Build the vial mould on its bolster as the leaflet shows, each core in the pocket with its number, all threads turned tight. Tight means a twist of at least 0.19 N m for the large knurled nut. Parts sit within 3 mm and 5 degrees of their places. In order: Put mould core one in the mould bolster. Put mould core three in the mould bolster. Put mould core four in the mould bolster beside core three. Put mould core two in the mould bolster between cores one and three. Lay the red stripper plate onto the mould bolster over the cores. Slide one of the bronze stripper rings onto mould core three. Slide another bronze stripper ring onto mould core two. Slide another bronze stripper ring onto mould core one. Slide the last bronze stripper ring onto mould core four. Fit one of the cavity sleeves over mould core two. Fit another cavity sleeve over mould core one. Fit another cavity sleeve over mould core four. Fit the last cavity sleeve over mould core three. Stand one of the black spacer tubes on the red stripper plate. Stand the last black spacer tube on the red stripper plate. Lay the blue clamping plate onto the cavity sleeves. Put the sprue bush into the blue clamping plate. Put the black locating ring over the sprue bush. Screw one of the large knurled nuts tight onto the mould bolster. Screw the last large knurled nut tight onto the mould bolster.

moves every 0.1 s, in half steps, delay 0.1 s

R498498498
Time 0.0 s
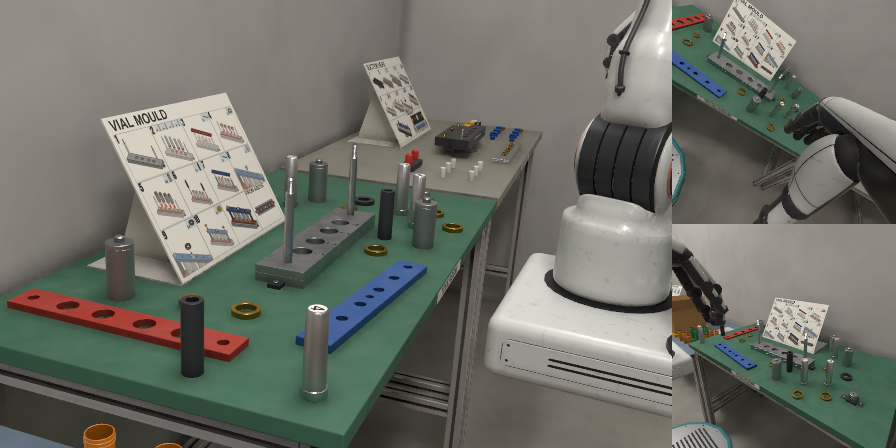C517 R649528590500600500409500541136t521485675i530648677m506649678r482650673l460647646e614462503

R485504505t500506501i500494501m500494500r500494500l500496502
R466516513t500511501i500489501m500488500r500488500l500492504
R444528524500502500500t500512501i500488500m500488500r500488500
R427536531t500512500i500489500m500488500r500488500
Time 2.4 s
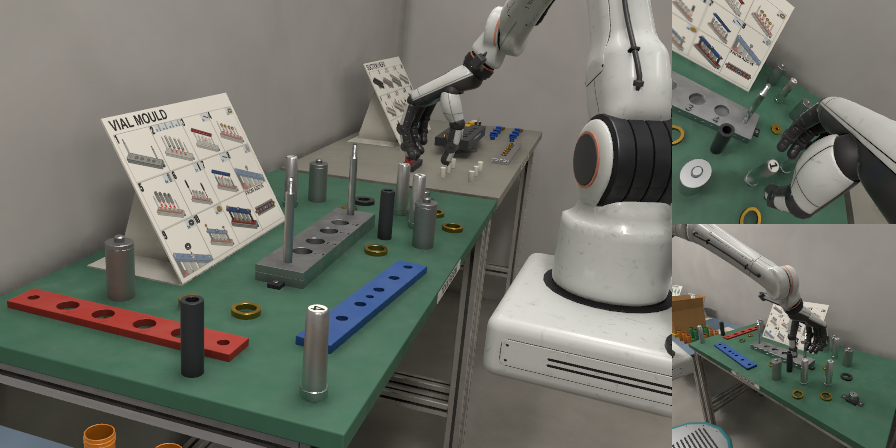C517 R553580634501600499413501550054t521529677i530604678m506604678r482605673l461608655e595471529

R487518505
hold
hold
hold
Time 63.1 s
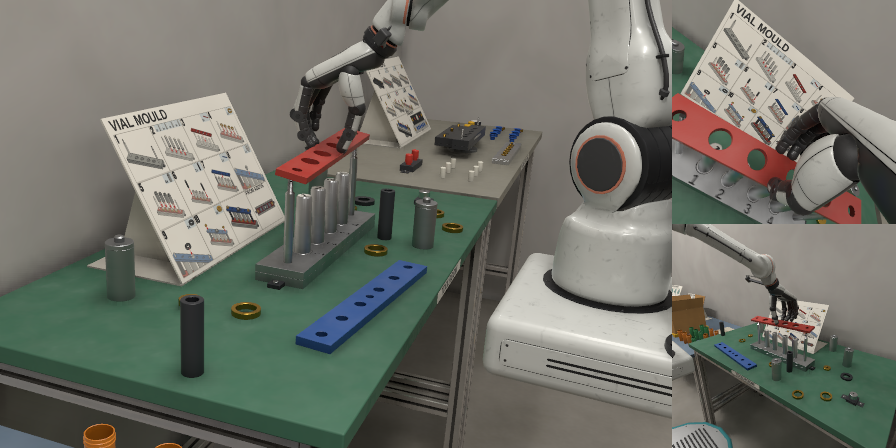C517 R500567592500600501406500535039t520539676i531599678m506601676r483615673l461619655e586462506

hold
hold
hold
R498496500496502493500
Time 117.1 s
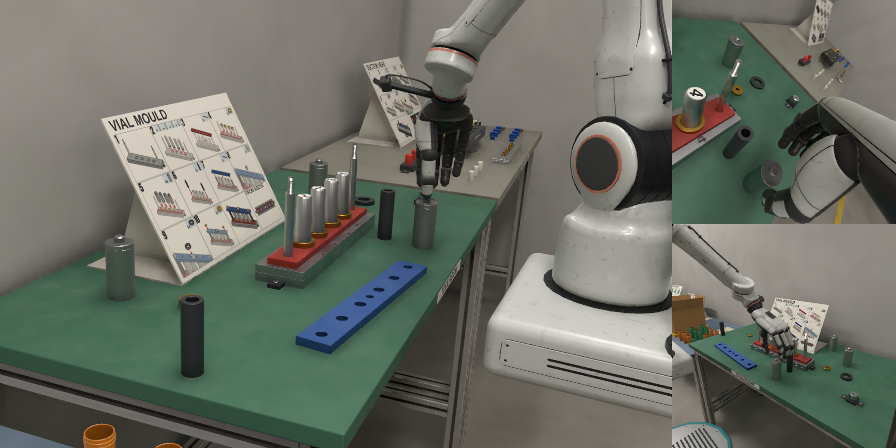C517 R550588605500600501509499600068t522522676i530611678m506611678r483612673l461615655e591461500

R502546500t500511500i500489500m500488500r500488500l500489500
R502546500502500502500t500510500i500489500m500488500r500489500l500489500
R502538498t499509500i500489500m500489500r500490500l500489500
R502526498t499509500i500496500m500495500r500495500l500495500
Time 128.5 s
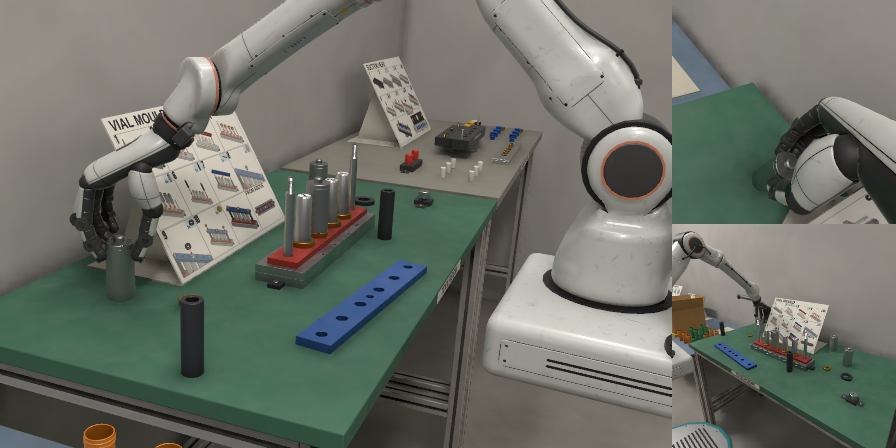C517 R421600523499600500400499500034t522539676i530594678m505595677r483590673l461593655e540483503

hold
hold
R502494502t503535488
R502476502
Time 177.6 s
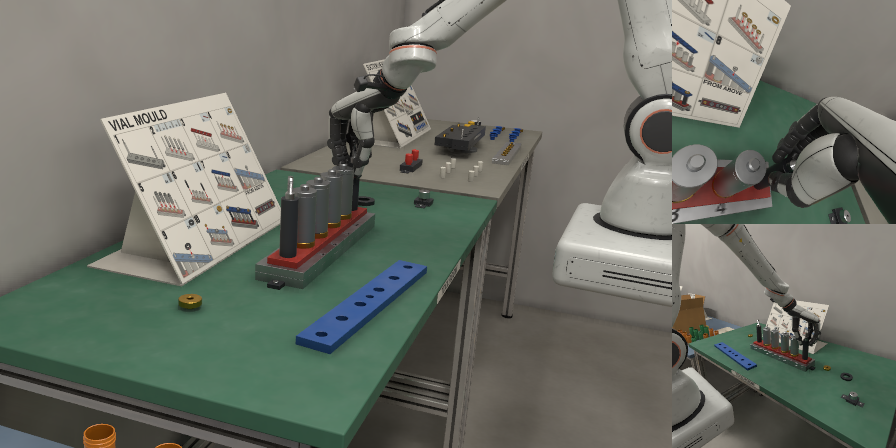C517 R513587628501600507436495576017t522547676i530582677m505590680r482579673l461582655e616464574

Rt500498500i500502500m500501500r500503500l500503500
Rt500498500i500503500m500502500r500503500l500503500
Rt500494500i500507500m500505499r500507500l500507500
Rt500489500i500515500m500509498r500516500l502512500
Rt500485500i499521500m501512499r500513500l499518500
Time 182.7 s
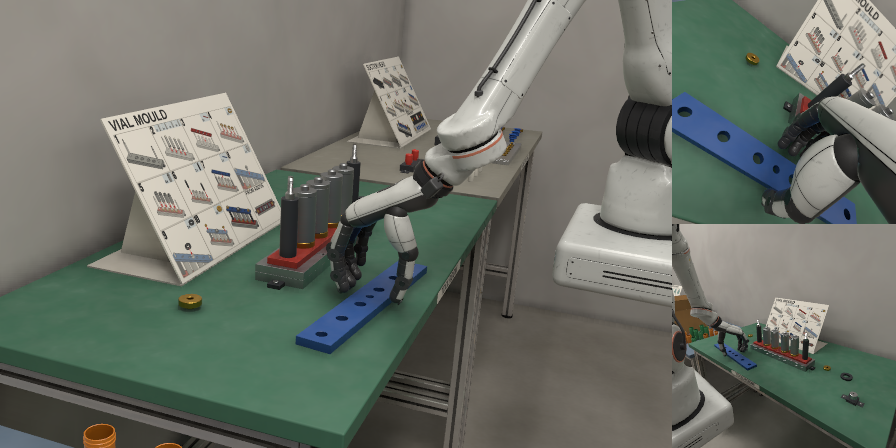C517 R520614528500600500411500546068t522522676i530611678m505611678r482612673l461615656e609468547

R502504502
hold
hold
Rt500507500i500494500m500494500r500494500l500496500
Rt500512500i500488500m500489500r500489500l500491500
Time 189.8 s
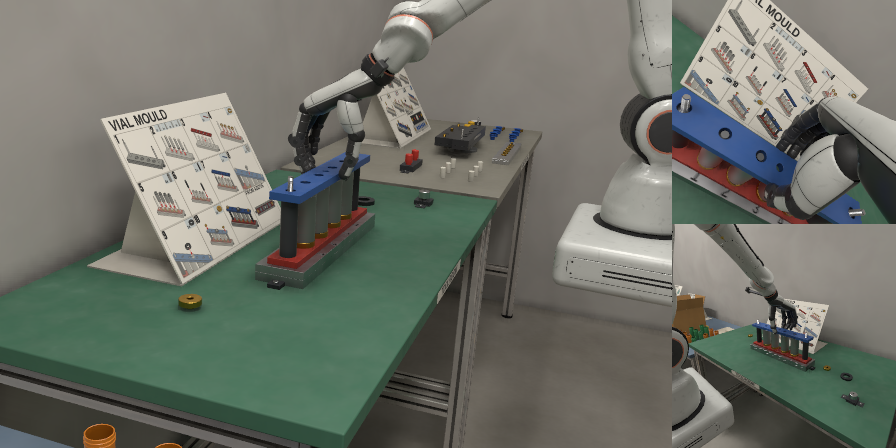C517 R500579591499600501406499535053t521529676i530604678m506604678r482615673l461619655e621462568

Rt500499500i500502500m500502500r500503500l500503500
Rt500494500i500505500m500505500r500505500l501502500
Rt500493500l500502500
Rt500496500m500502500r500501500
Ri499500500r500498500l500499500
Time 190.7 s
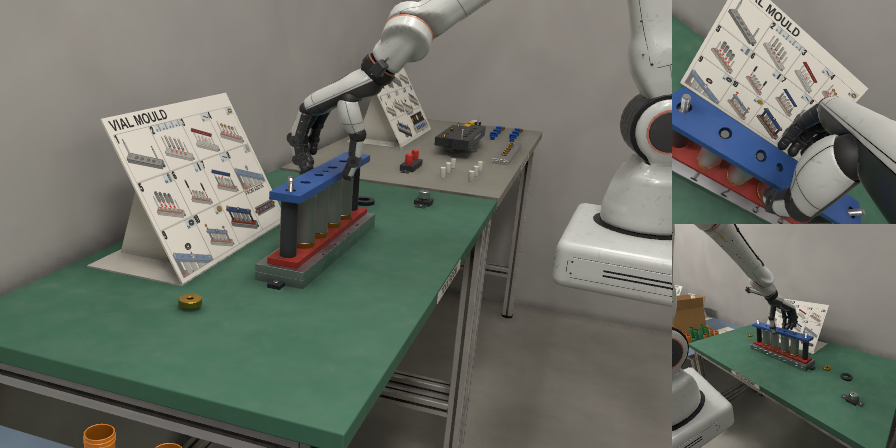C517 R500579591499600501407499535065t521524676i530609678m506610678r482617673l461619655e621462568

Rr500496500l500496500
Rr500496500l500496500
R502494502r500497500l500497500
R507476507
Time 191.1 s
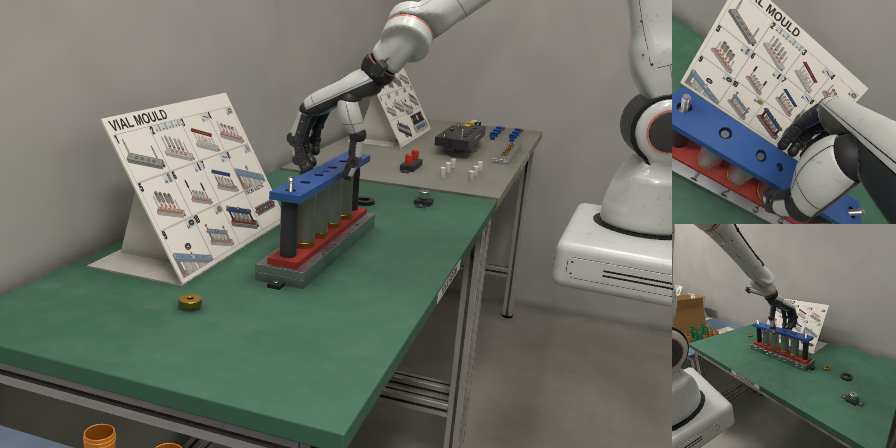C517 R500579591499600501407499535064t521524676i530609678m506610678r483612673l461614655e621462568

R514460518
R529452541
R544458565
R553464579
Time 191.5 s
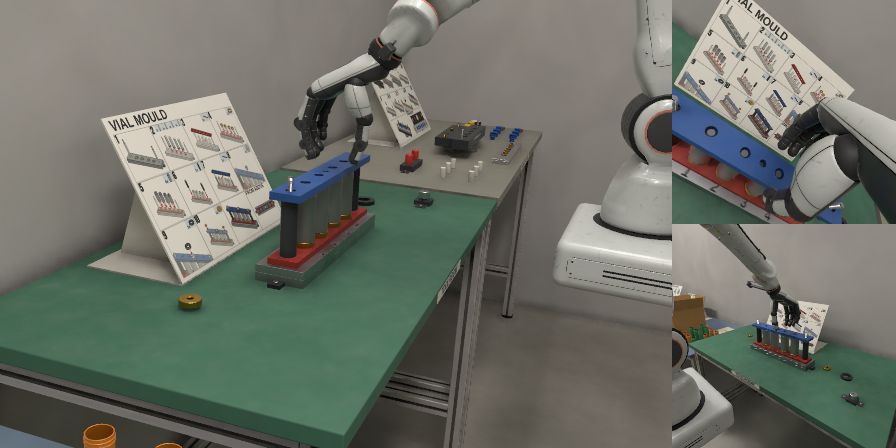C517 R504571597499600502406498535064t521524676i530609678m506610678r483610673l461613655e626461568

R556472585498500498500
R558476586
R556478585
R556484587
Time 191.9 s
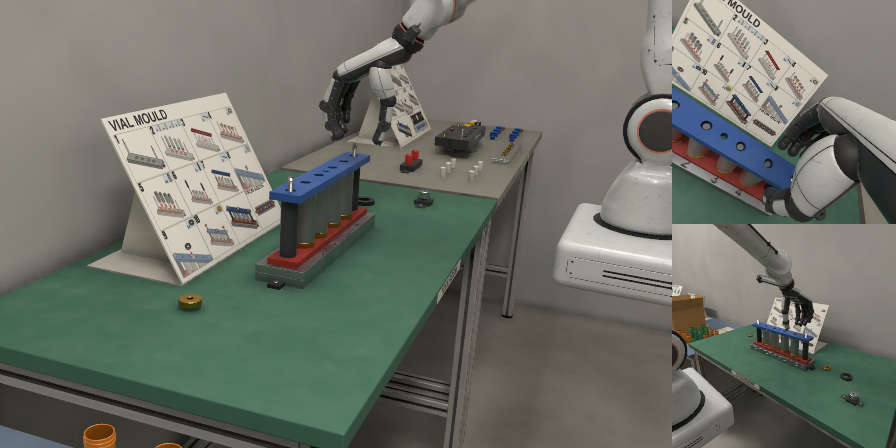C517 R516565615499600500406499535064t521524676i530609678m506610678r483610673l461613655e634460568

R557494589
R556514585
R553532581
R552546577
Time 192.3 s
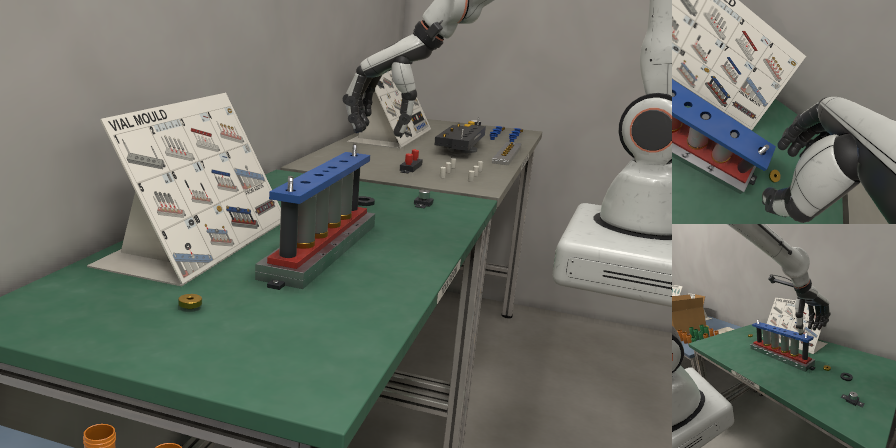C517 R528566634499600500406499535064t521524676i530609678m506610678r483610673l461613655e636459570

R552550577
R552552575
R551552573502500500500
R552552575
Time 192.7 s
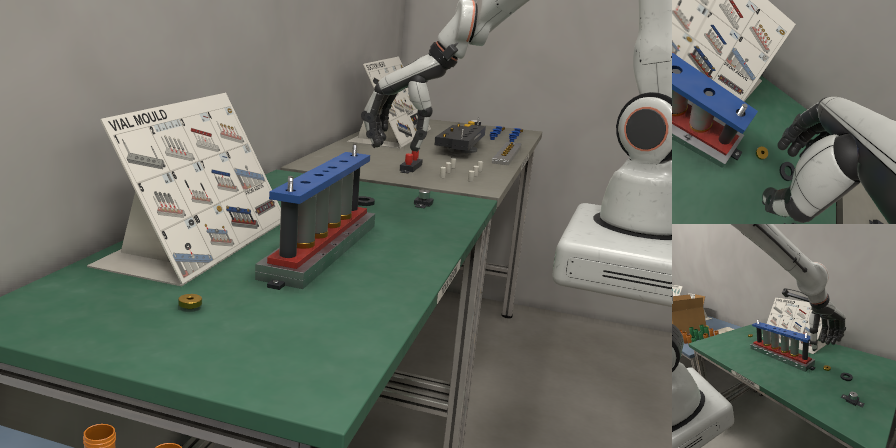C517 R539577651499600500406499535064t521524676i530609678m506610678r483610673l461613655e632461577

R550552576
R550552576
R549550574502500500500
R549550572
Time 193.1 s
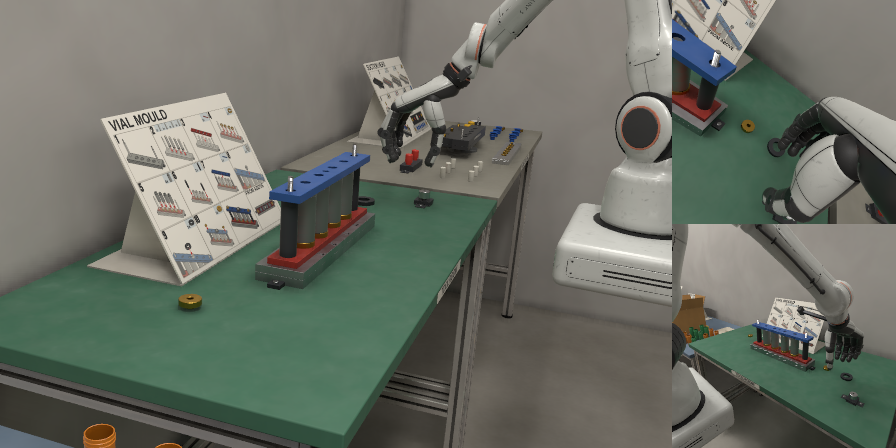C517 R550589668499600500406499535064t521524676i530609678m506610678r483610673l461613655e628464589

R547548570
R538546558
R531544545
R522536528
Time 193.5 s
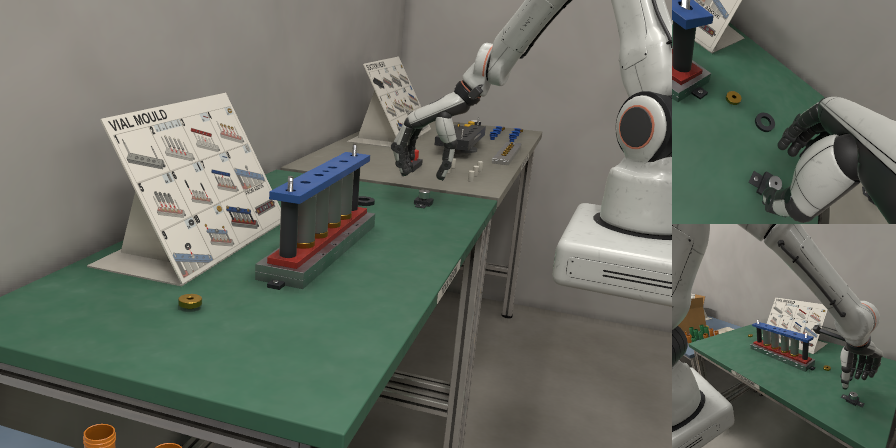C517 R559599682499600500406499535064t521524676i530609678m506610678r483610673l461613655e625469602

R511526514502500500500
R505514505
hold
hold
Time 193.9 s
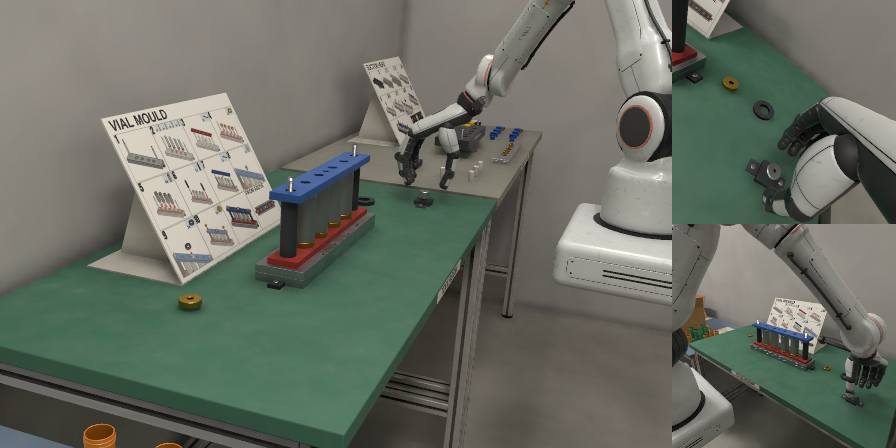C517 R561605686499600500406499534064t521524676i530609678m506610678r483610673l461613655e625472608

hold
hold
hold
R499498496
hold
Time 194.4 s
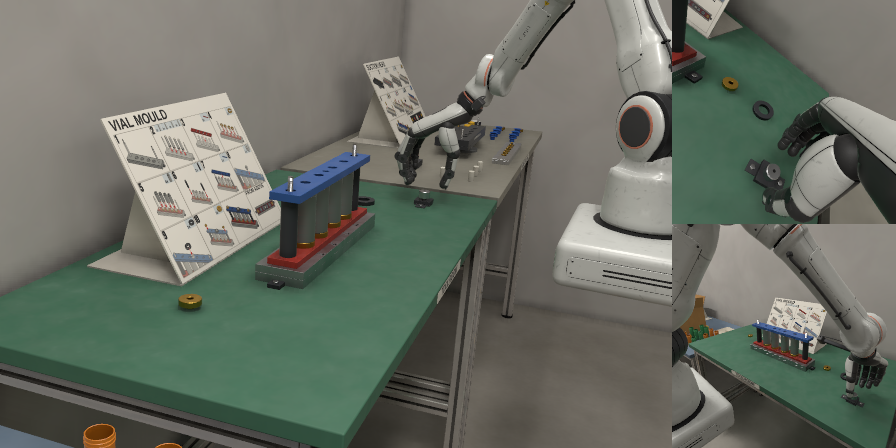C517 R561605686500600501406499535064t521524676i530609678m506610678r483610673l461613655e625472608

hold
hold
Rt500504500i500494500m500494499r500495500l500494500
R500498498
Rt500504500i500494500m500495500r500495500l500494500
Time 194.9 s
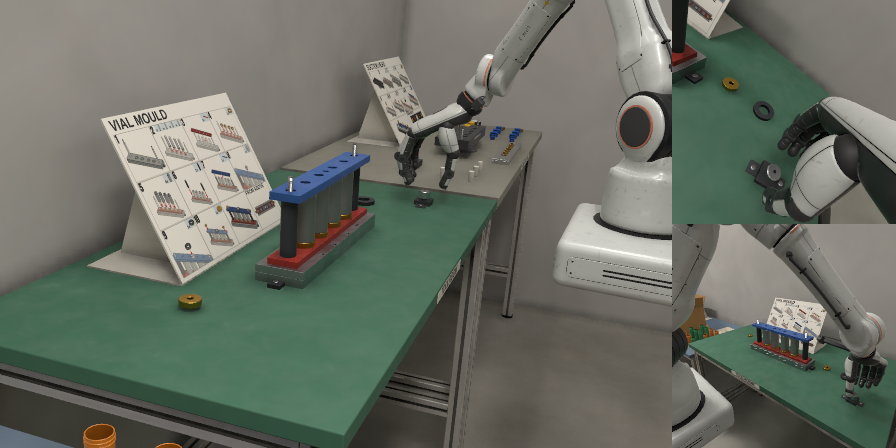C517 R561605685500600501406499535062t521525676i529607678m506608678r483609673l461611655e625472607

Rt500504500i500496500m500495500r500495500l500496500
Rl500497500
Rt500504500r500497500
Rt500502500i500498500
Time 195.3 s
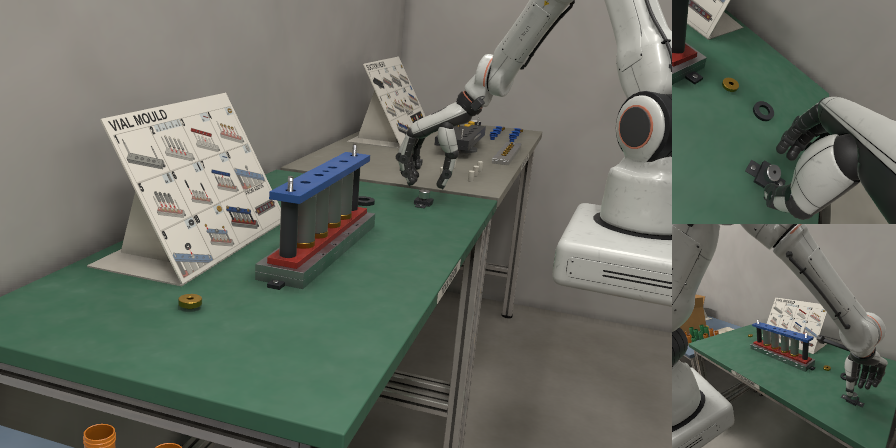C517 R561604685500600501406499535049t521530676i529600678m506600678r483602673l461604655e625472607

Rt500508499i500495499m500498500
R502506500t500501500i500499500m499500500
R500522500i500502500
R500532500m500501500
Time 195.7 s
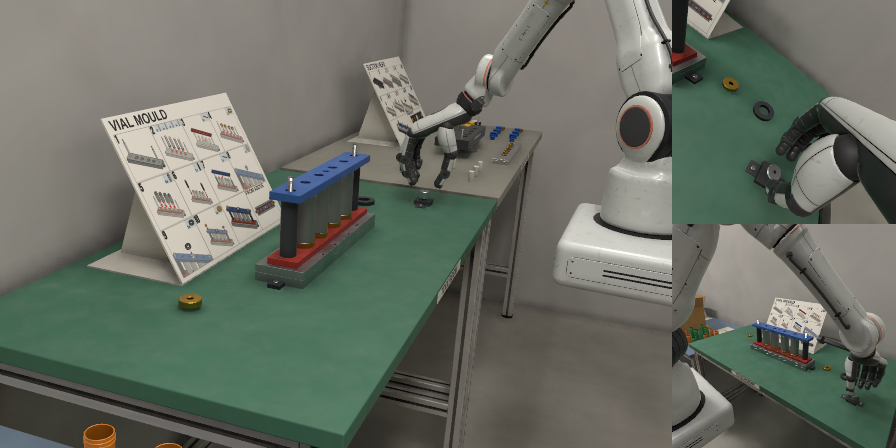C517 R561605685500600501406499535041t522535676i529597678m506599678r483601673l461604655e624472608

R500530498
R502518498
R502508498
hold
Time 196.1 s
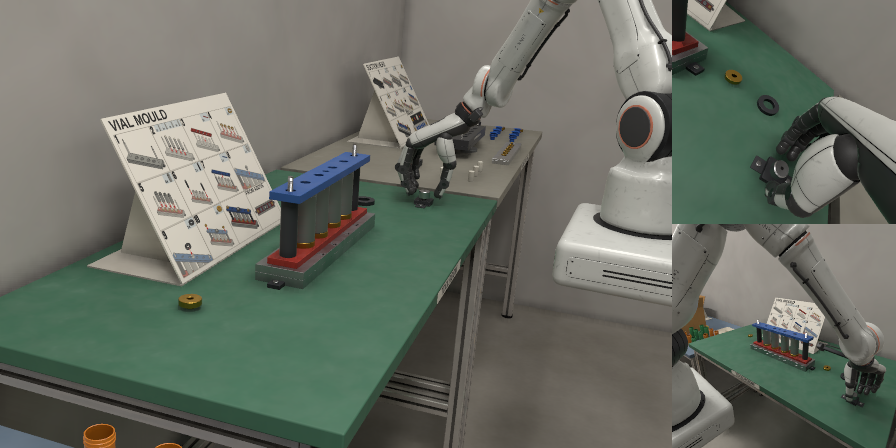C517 R560611685500600500406500534046t521533676i529600678m506600678r483601673l461604655e623475611

hold
Rt500503500i500497500m500498500r500497500l500497500
Rt500508500i500492500m500492500r500491500l500491500
Rt500512500i500488500m500488500r500488500l500488500
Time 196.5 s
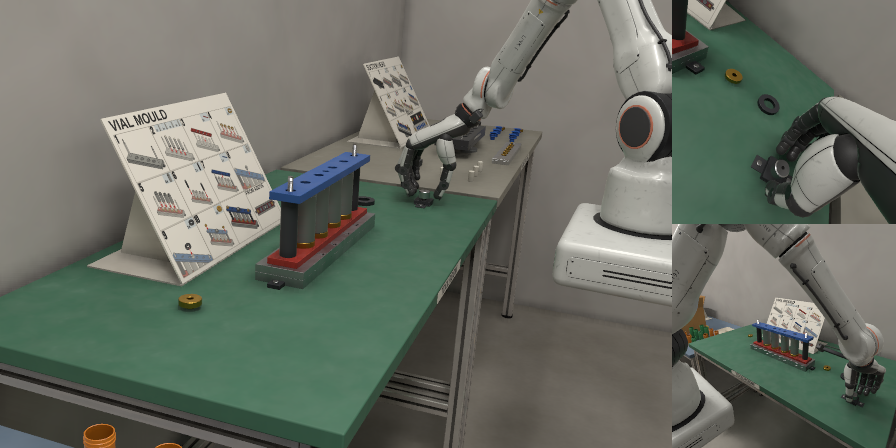C517 R560611685500600501406499535042t521535676i529598678m506598678r483599673l461602655e623475611

Rt500511500i500488500m500488500r500488500l500488500
Rt500505500i500495500m500495500r500495500l500495500
Rt500499500m499500500r500496500l500496500
Rt500507498i500496499m500499499r500496500l500496500
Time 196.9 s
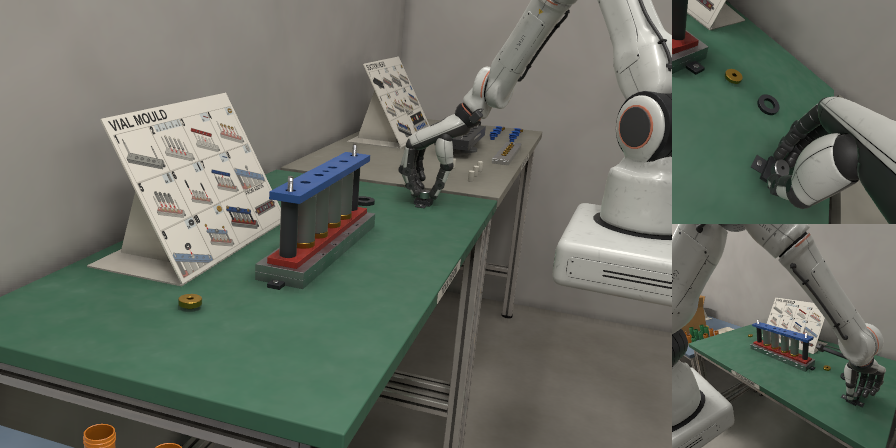C517 R560611685500600501406499535022t521544677i530587678m506587678r483586673l461589655e623475611

Rt501516495i500492497m500496498
Rt502521493i500489496m501494498
hold
Ri499488496m501493497r500499500l500499500
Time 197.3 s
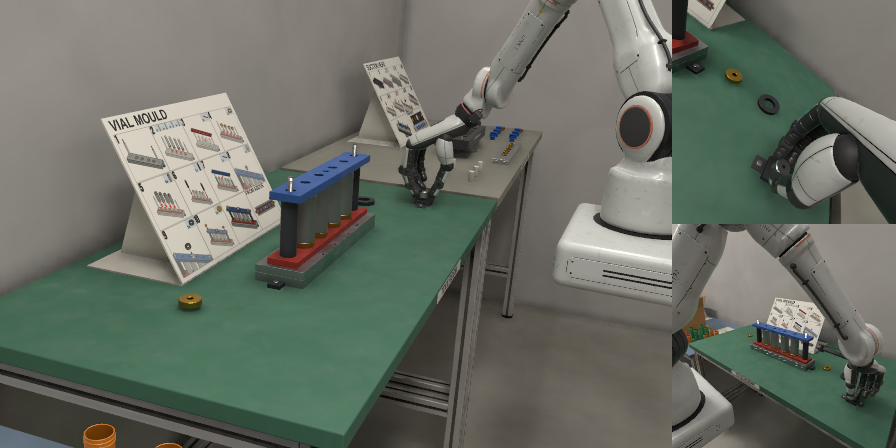C517 R560612685500600501406499535018t522548675i530586678m506588678r483582673l461585655e623475611

Rm500492497
hold
hold
hold
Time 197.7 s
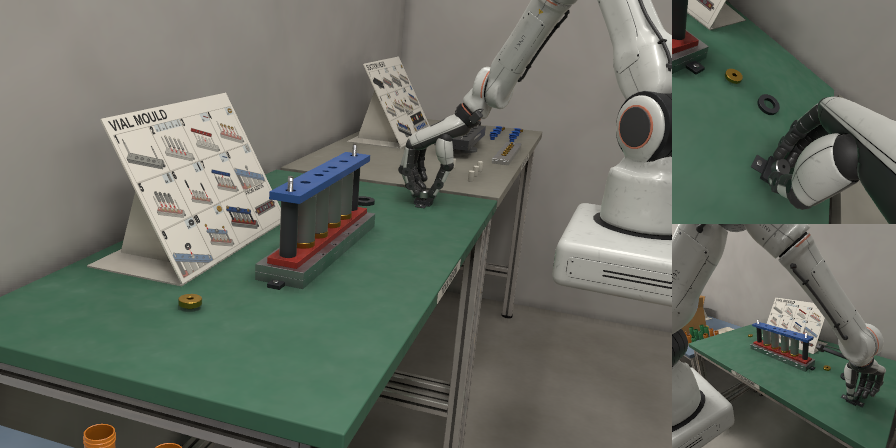C517 R560612685500600501406499535018t522548675i530586678m505587678r483581673l461585655e623475611

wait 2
R502494498
R499476494
R496454489
R484434473
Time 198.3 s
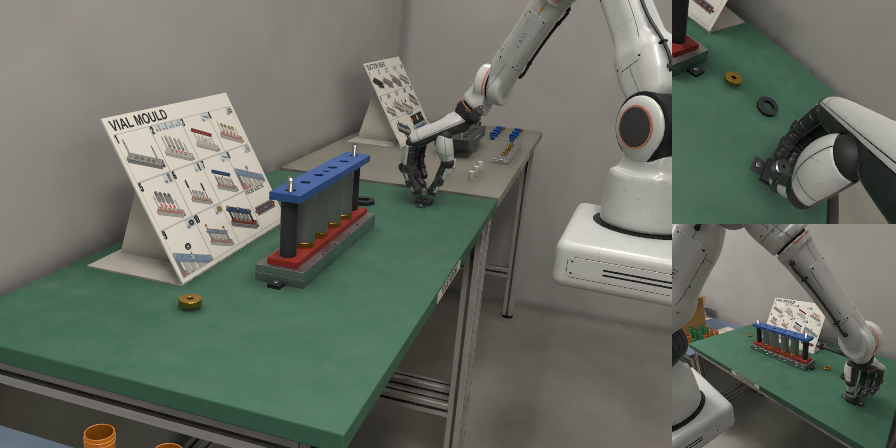C517 R560608685499600501406499535018t522548675i530586678m505587678r483581673l461585655e623474610

R473424455
R461424436500502500500
R454434426
R452440422498502498500
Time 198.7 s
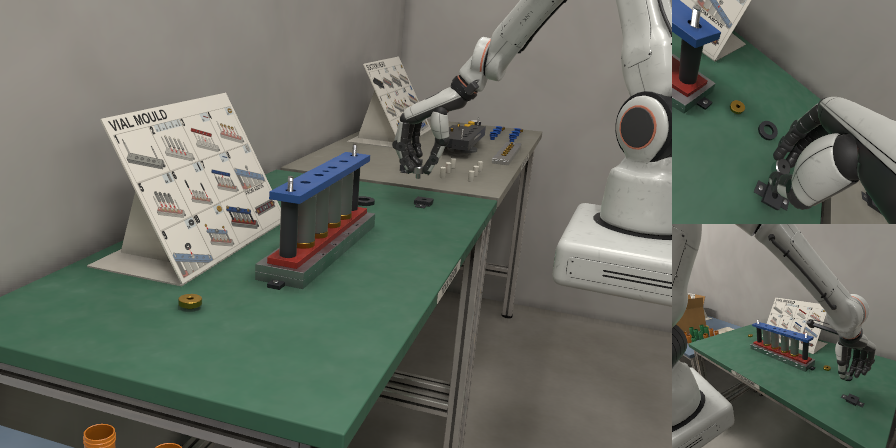C517 R554593674499600501407499536018t522548675i530586678m505587678r483581673l461585655e626467597

R449438420
R452438422500502500500
R454440422
R449436420
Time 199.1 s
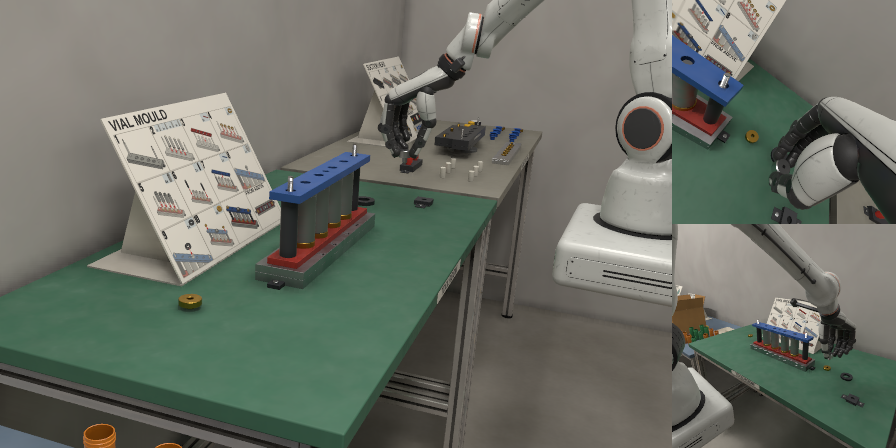C517 R543580657500600502407499537018t522548675i530586678m505587678r483581673l461585655e630462582

R449438420498502500500
R451440420
R451442420
R449444418498502500500
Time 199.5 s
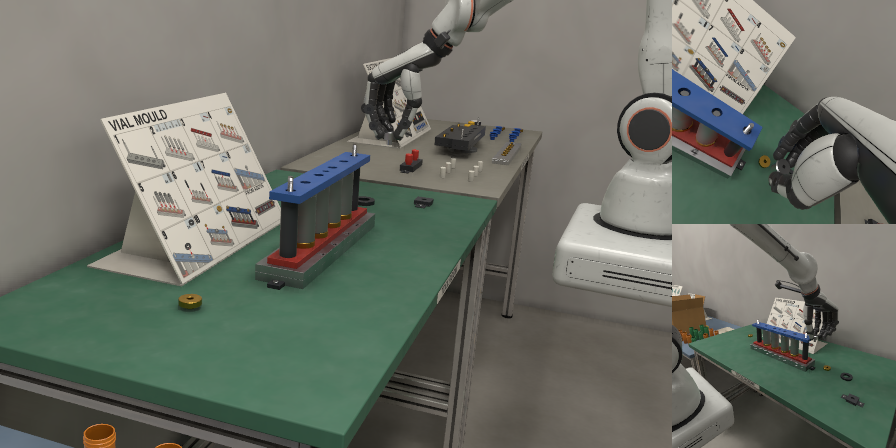C517 R532567640500600502408499538018t522548675i530586678m505587678r483581673l461585655e635460572

R447454417
R444474413498502500500
R443492409
R443508407498502502500
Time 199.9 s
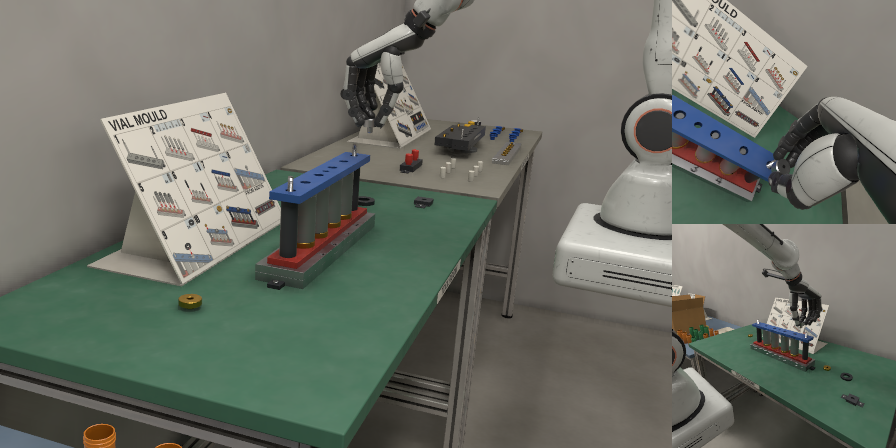C517 R520560621500600502408500540018t522548675i530586678m505587678r483581673l461585655e638459567

R443514407498502502500
R445516409498502502500
R446518413498502502500
R454524424
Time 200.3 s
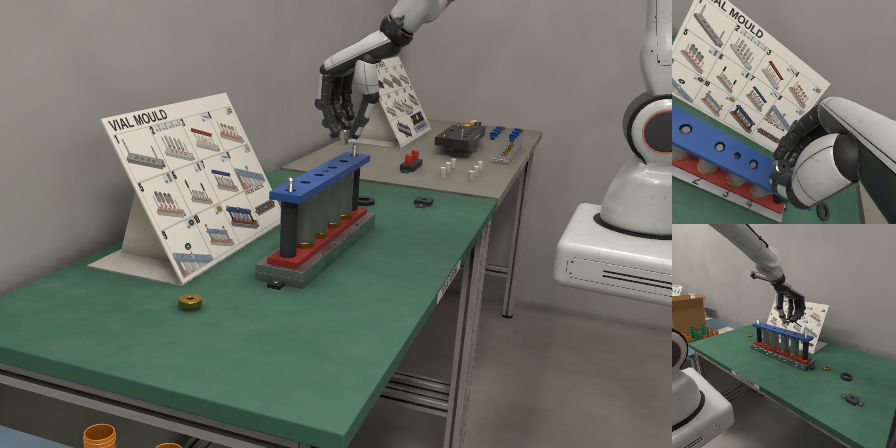C517 R507563601500600502409499542018t522548675i530586678m505587678r483581673l461585655e633460567

R465530440496502501500t502517495i499487496m501492497
R481530465
R491528484498500502500
R499516494
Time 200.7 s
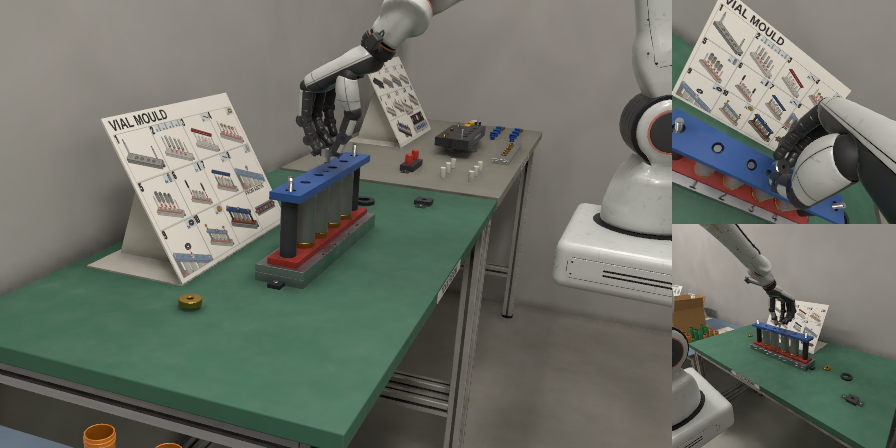C517 R500569590500600501410500543018t522547676i530586678m506587678r483581673l461585655e625461567

hold
hold
hold
hold
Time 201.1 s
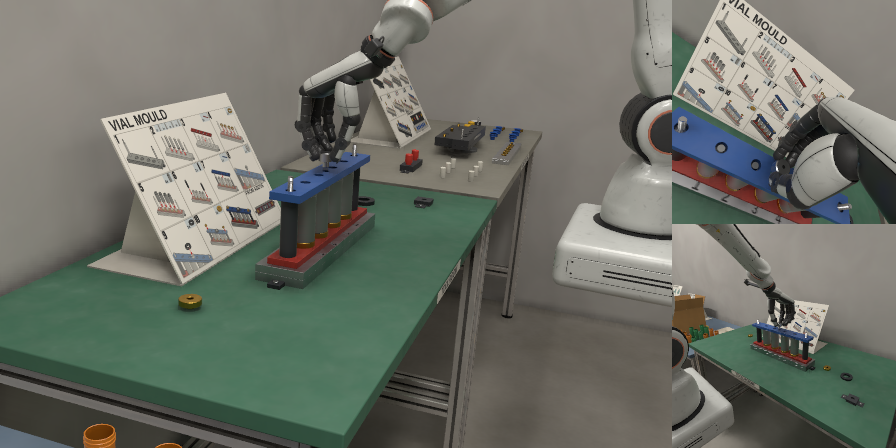C517 R500571589499600500409499542018t522547676i530586678m506587678r483581673l461585655e624461567

hold
R503498504
R503498505
hold
hold
